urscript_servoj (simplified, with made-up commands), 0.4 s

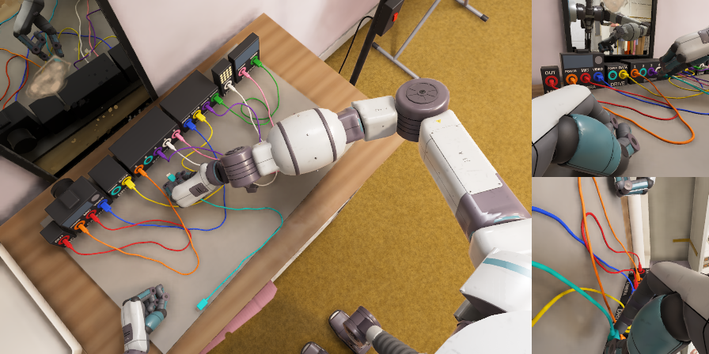R joints 88 38 -85 103 36 -28 -25, 784 38 75, 76 7 -64, -6 100 3, 4, tips 25 40 153, 24 73 156, 9 56 78. L joints 15 18 17 116 64 -66 -7, 586 273 7, 15 -60 -79, -96 11 -26, 0, tips 47 -78 126, 30 -53 81, 8 -50 80. Torso joints 478. Base. Camera 374 84 1095, 22 -22 -95, -70 -71 0
right: servoj([1.5284, 0.6576, -1.4889, 1.7913, 0.6334, -0.4899, -0.4392])
right: rq_move(247)
right: set_thumb([0.025, 0.040, 0.153])
right: set_index([0.024, 0.073, 0.156])
right: set_middle([0.009, 0.056, 0.078])
left: servoj([0.2607, 0.3086, 0.2991, 2.0183, 1.1201, -1.1576, -0.1289])
left: rq_move(255)
left: set_thumb([0.047, -0.078, 0.126])
left: set_index([0.030, -0.053, 0.081])
left: set_middle([0.008, -0.050, 0.080])
set_torso([0.478])
set_base([0.000, 0.000, 0.0000])

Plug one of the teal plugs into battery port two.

right: servoj([1.5898, 0.6071, -1.5280, 1.6973, 0.7071, -0.4540, -0.4697])
right: rq_move(255)
right: set_thumb([0.025, 0.052, 0.150])
right: set_index([0.026, 0.061, 0.152])
left: set_thumb([0.046, -0.080, 0.126])
left: set_middle([0.007, -0.050, 0.079])
set_base([0.000, 0.000, 0.0002])
